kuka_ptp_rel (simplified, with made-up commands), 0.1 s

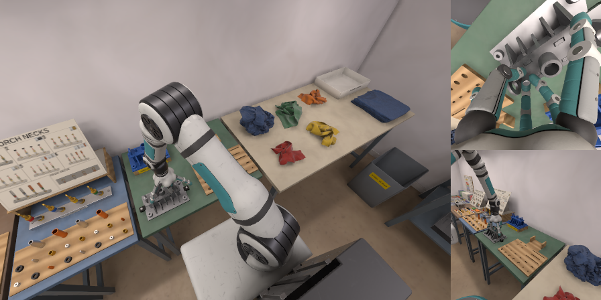R joints -23 44 109 0 27 22, 512 193 893, 0 0 -100, 100 1 0, 9, tips 0 -12 146, 98 -32 141, 8 10 147, -7 11 147, -98 -32 141. Torso joints 793. Base. Camera 8 152 1733, 54 -30 -79, -48 -88 0

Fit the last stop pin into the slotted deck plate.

GRIP(0.0)
